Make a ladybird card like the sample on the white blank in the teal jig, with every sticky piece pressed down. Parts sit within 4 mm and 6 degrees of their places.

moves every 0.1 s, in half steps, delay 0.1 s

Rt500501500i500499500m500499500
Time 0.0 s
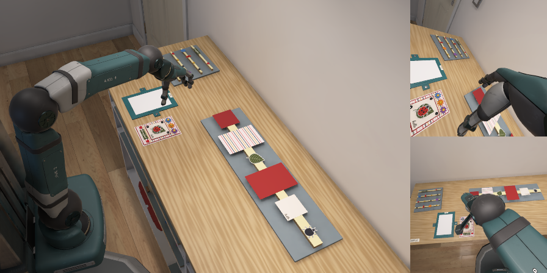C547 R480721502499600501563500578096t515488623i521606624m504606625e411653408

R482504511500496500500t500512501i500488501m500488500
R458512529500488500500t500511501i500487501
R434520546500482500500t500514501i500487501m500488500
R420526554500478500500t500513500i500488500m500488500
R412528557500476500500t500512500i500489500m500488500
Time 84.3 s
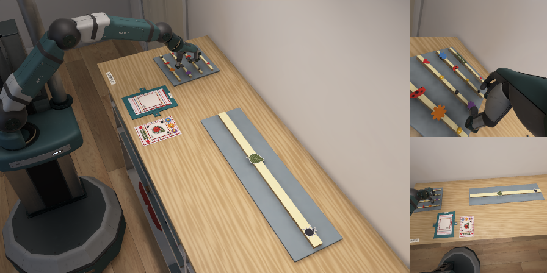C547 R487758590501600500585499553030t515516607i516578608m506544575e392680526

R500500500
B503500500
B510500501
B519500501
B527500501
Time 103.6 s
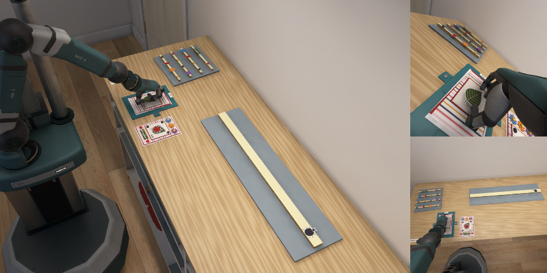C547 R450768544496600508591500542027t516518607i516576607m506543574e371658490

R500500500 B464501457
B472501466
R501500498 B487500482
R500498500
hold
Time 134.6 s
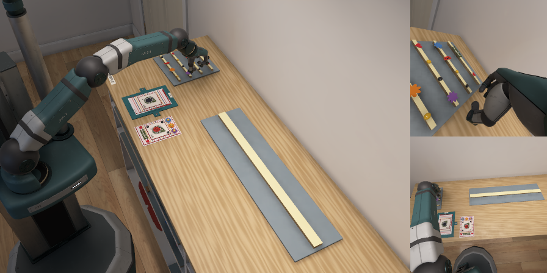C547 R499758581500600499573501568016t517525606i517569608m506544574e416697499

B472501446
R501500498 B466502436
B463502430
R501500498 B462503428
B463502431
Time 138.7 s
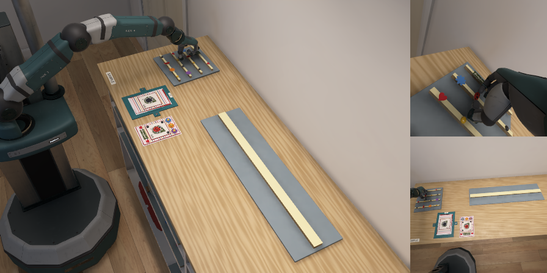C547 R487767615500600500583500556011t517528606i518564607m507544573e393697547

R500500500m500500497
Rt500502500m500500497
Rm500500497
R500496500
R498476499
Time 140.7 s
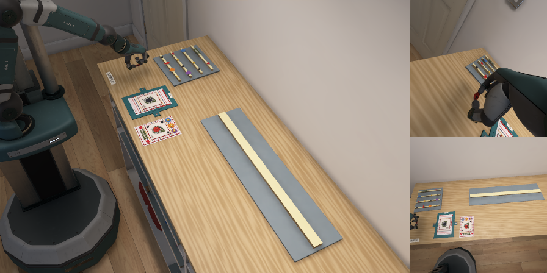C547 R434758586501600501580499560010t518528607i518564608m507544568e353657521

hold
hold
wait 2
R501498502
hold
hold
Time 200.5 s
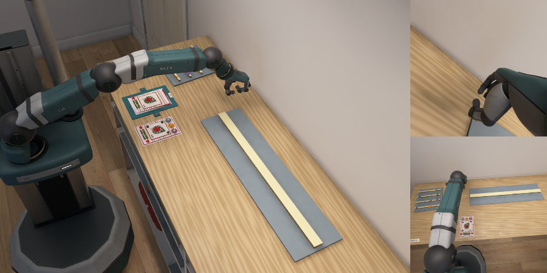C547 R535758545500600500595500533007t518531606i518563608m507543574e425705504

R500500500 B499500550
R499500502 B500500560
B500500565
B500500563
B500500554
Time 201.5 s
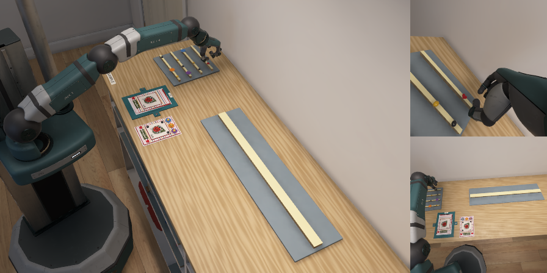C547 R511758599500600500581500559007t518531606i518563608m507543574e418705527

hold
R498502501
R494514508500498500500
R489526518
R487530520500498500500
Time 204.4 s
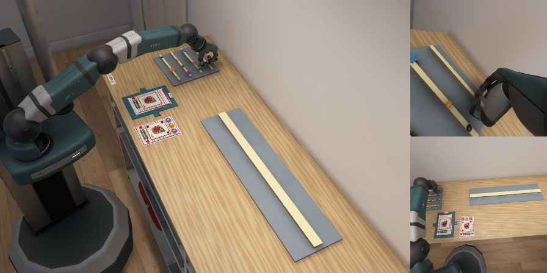C547 R508767603499600500580500560001t518534606i518557608m507543569e418707529

R491452496
R469452486t500502499i500497499
R443472475502498499500t500501500
R420488463t500501500
R425494465500498500500t500501501i500502500m500500503
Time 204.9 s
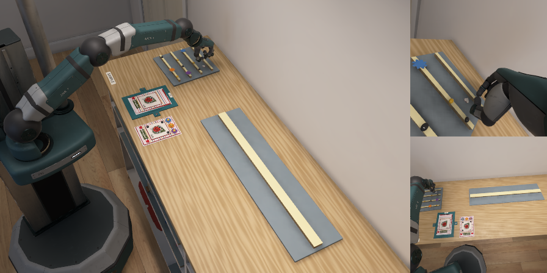C547 R500759599501600501579499562000t518536605i519555607m507543568e409688523

R459500481i500502501
R488504495t500501501
Rm500500502
Rm499500502
R500500500500500500500
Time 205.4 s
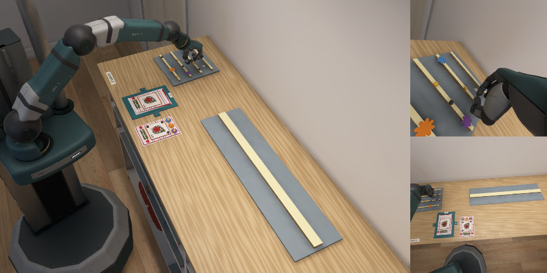C547 R492759595501600501578499562000t518537606i519556608m507543572e405682521

R500500500t506503501i499505502m500500503
Rt527515501i497529511m499505523
Rt542531492i500561506m498540550
Rt540545479i506573490m497593537
Rt519550468i510557479m499600508
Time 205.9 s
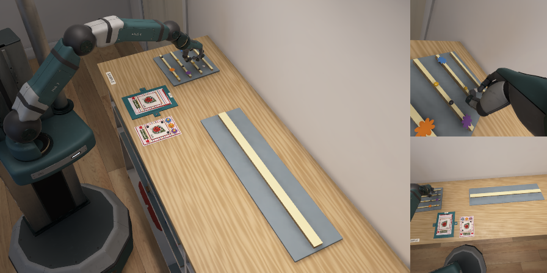C547 R492759595501600501578499562009t552556606i517600620m505560613e405682521

Rt497540472i509529481
Rt489524483m501520489
Rt491509494i502500500m501503498
Rt494497506i501490510m500471515
Rt491488514i502483515m501417506
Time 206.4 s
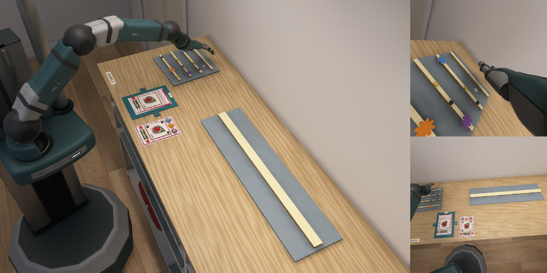C547 R492759595501600501578499562025t557603574i527641599m504645611e405682521

Rt485481517i502473519m501399465
Rt481482513m501428440
Rt484487507i500486507
Rt490494503i500493503
Rt497497501m500500494
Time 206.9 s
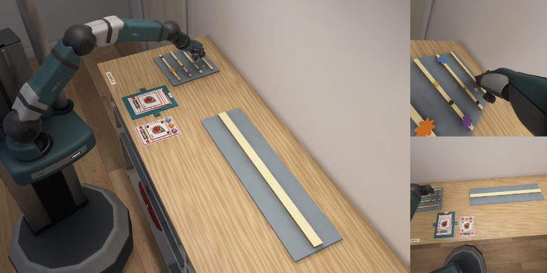C547 R492759595501600501578499562000t535581594i529612620m505540568e405682521

Rt499497501
R499506490499502502500
R498514478495502506500t500498500m500501499
R498518471495504506500
R499516473495504506500
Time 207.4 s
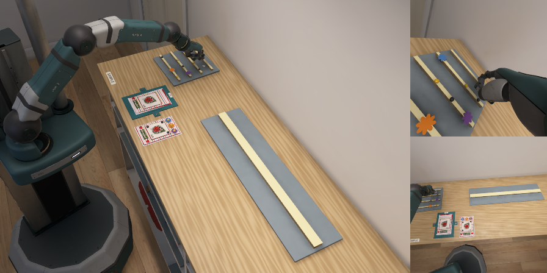C547 R492761592498600499579502562000t533578595i529610621m505540564e405682520

R499510482
hold
hold
R500504500503500497500
R500510500506500492500
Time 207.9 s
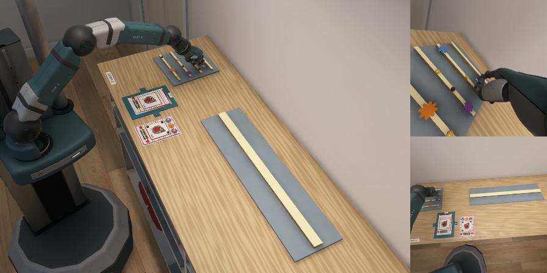C547 R492763589497600497580504560000t533578594i529610621m505541564e405682519

R500512500507500490500
R500512500507500490500
R500512500509500489500
R499512498509500489500
R499510498507500490500
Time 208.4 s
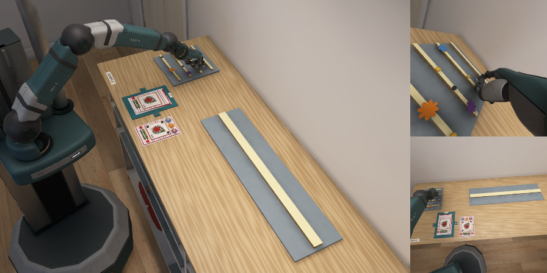C547 R492766590506600505580492560000t533578594i529610621m505541564e404679518

R500508500506500492500
hold
hold
hold
R498504499
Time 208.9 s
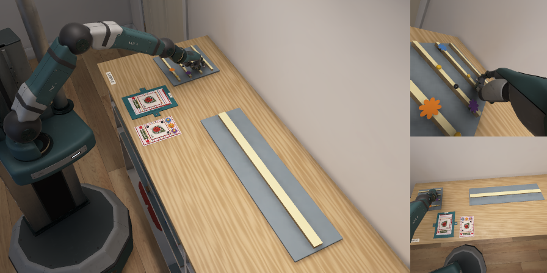C547 R492767590511599508579487560000t533578594i529610621m505541564e403679518

R498506499
R500506500499500498500
hold
hold
R500500500500500500500
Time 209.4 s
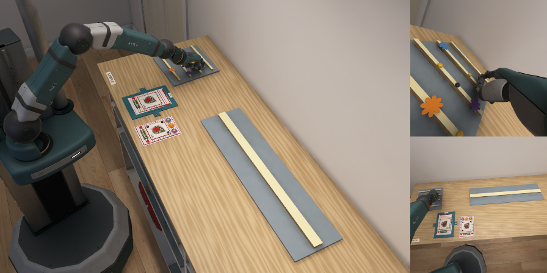C547 R492768590511599508579486560000t533578594i529610621m505541564e404679518

hold
hold
hold
R498502501
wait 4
R499498498
R499494498
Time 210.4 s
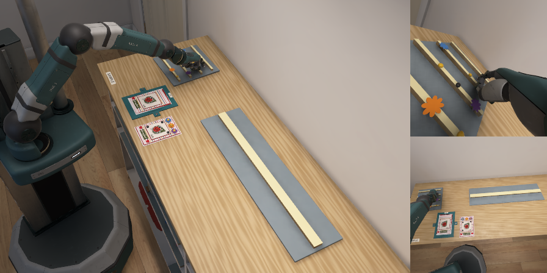C547 R492769590511599508579486560000t533578594i529610621m505541564e404679518

R500490500
R500486500
R500482500
R500478500
R500478500
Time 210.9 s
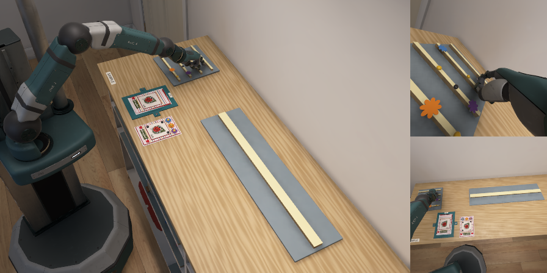C547 R492765590511599508579486560000t533578594i529610621m505541564e403678517

R500482500
R500488500
R500492500
hold
hold
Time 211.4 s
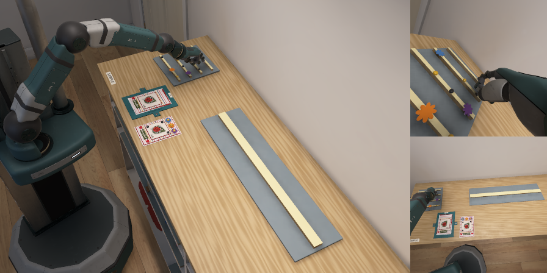C547 R492762590511599508579486560000t533578594i529610621m505541564e402677517

hold
R506498471499506502500
R515496444497510505500
R517494430496512507500
R516496427496512507500
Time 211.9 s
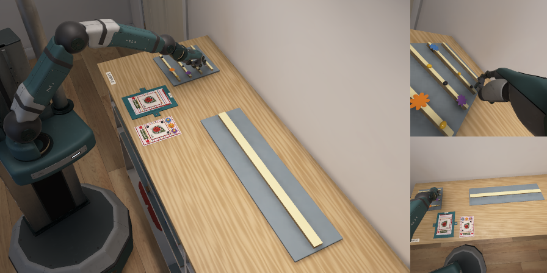C547 R494761580508599506583490555000t533578594i529610621m505541564e402675513

R510498426496512507500
R503498424495510506500
R495500424495510506500
R488500424495510506500
R483502428497510505500
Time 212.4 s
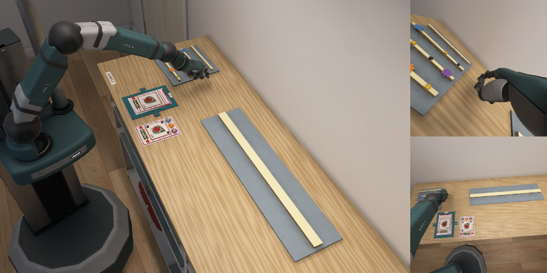C547 R494761561503600502588496547000t533578594i529610621m505541564e399670505

R480504431497508505500
R481504441497508505500
R485502454499506502500
R490500474
R497500488
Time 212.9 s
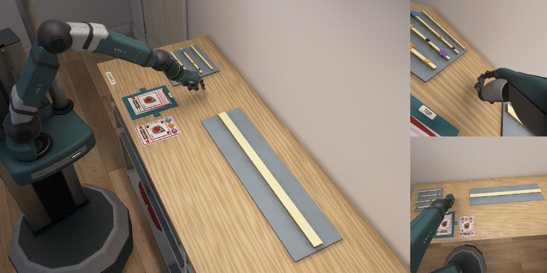C547 R489762548501600501591499542000t533578594i529610621m505541564e395665499

hold
hold
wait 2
Rt500498502i499500500
Rt499486515i496499501m500500502
Rt494458530i493497502m501501505
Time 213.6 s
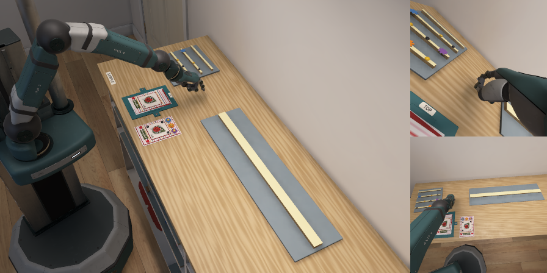C547 R490762547501600501591499542000t533577595i528610621m505541564e395665499

Rt489434530i490495503m501501507
Rt487433516m501501506
Rt488453502i493497501m500502505
Rt492475497i496499500m500502504
Rt495483496
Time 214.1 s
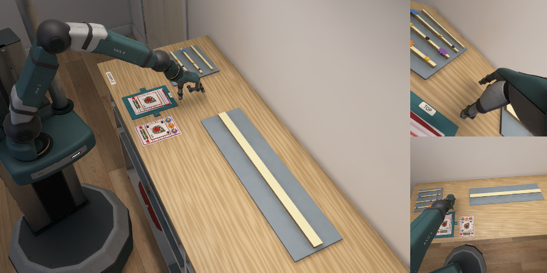C547 R490762547501600501591499542058t519501626i517605624m506542572e395665499

hold
hold
Rt500513500i500489501
Rt500515500
Rt500514498i500487499
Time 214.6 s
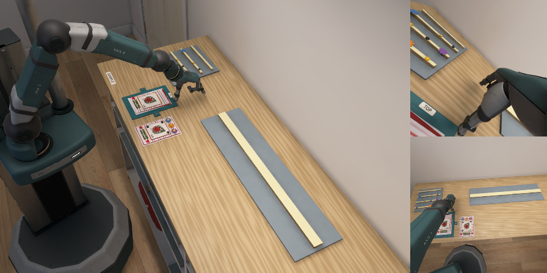C547 R490762547501600501591499542060t515496624i515598625m506543574e395665499

Rt500509493i500487490
Rt501512486i501485483
Rt501510485i501489485
Rt500510489i500497492
Rt499504497i500497499m500500499
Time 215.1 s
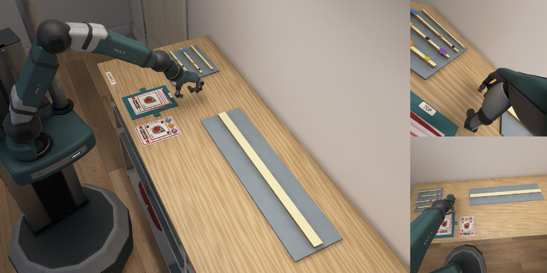C547 R490762547501600501591499542030t517515610i516577609m506543574e395665499

Rt499502498i500497499m499500500
Rt500503498i500498499m499500500
Rt501510497i501493497m500500498
Rt501501500i500499500m501500500
Ri500501500
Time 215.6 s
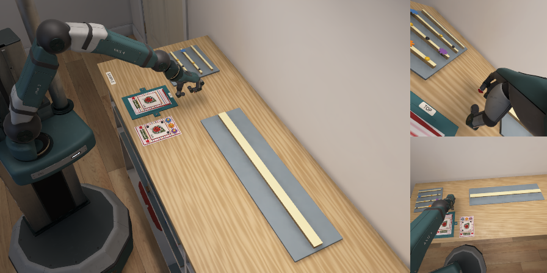C547 R490762547501600501591499542019t516523606i517572607m506543573e395665499

hold
Rm500500501
hold
hold
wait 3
R498508499496500507500
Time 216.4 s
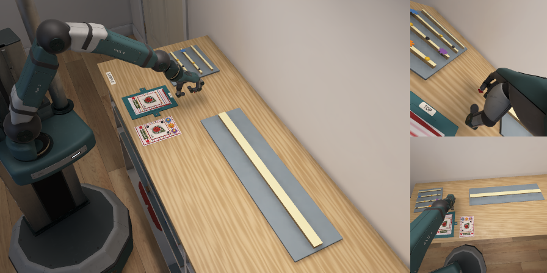C547 R490762547501600501591499542024t517520607i516575607m507543574e395665499

R495518497494500514500
R495524497492500517500
R493522498492500517500
R495520497492500515500
R498516499493500512500
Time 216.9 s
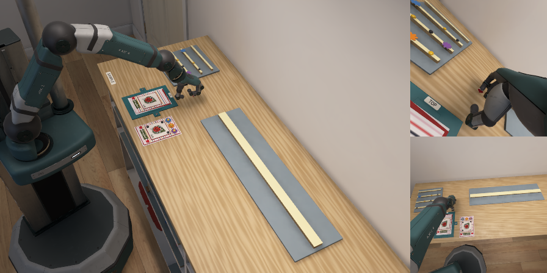C547 R488767547488599495590513541024t517520607i516575607m507543574e400669502

R502516499496500509500
R507512502
R512508505
R514504506500500500500
R514502506
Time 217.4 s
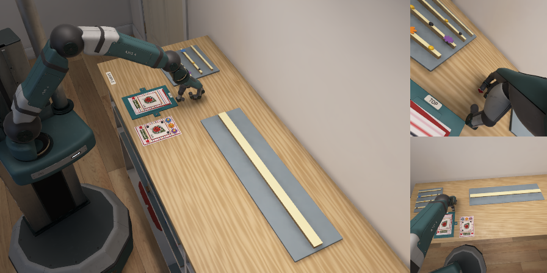C547 R489770547482598492589519541024t517520607i516575607m507543574e403672503

R512502507
R512502507
R514500506
R514502506
R514502504
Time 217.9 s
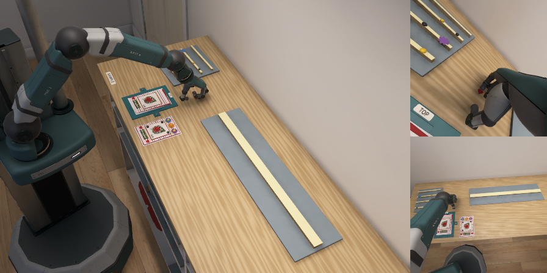C547 R493770549482598492589519541024t517520607i516575607m507543574e406675504

R510502505501500498500
R507500504502500493500
R505502503504500491500
R504502501504500491500
R505502503504500493500
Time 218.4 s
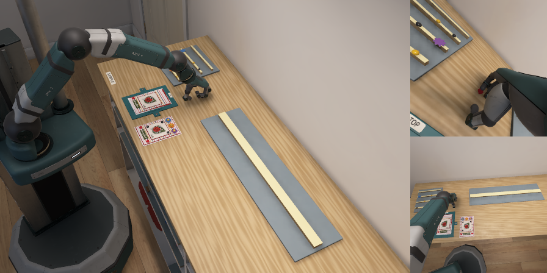C547 R496771550487599494590514541024t517520607i516575607m507543574e406675505

R507500502504500493500
R505500503504500493500
R504502501504500493500
R505502503504500493500
R505502503502500493500
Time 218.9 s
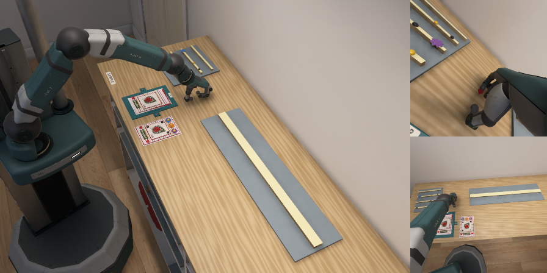C547 R497772551494600497591507542024t517520607i516575607m507543574e406674504

hold
R500500500501500498500
hold
hold
hold
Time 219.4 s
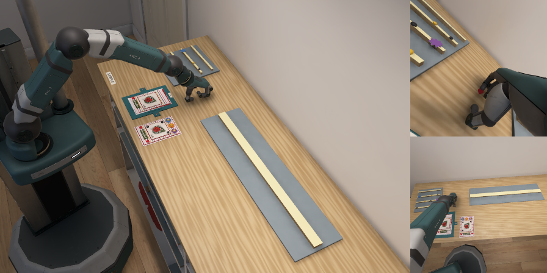C547 R498772551497600499591504542024t517520607i516575607m507543574e406674504

hold
hold
hold
Rt499497500i499503500
Rt499494502i499505502
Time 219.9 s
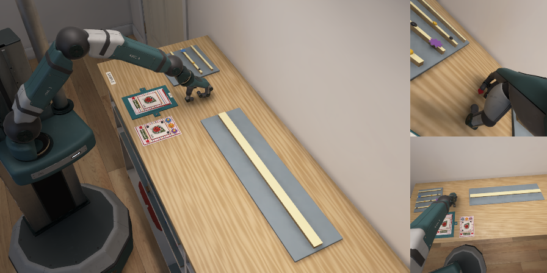C547 R498772551497600499591504542024t517520607i516575607m507543574e406674504

R500498500
hold
Ri500502501
R499500498i500502501
hold
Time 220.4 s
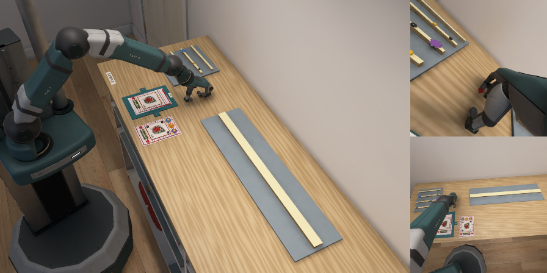C547 R498771551497600499591503542032t516514609i516579609m507543574e405674504

hold
Ri499502501
hold
R500500500t500499502i499504504
R500498500t499499502
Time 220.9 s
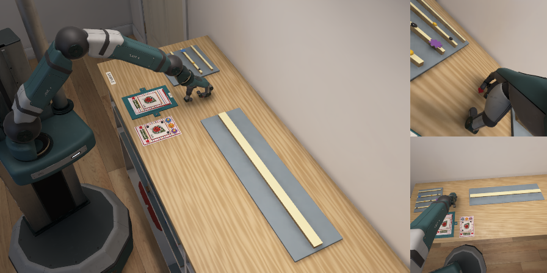C547 R498771551497600499591503542032t516514609i515580609m507543574e405674504

R500494500t499497504i499506506
R502494499i499506505
R502494499
hold
Ri500502501
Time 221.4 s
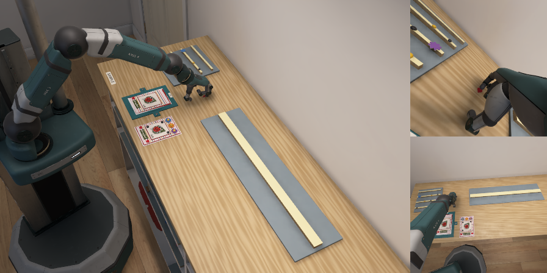C547 R498769551497600499591503542038t515511613i514585616m507543574e405673504

hold
Ri501500500
hold
Ri500500499
Ri500499499
